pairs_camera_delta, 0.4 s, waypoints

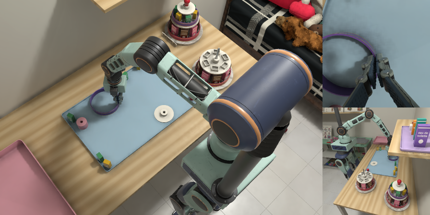R -208 -35 1545, -2 49 87, 100 8 -3, 3. Base. Camera 1374, 2 -49 -87

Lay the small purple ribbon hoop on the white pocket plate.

position x=+30 y=-28 z=-30 rotation rx=+0.1 ry=-0.2 rz=+0.2 grip=-3
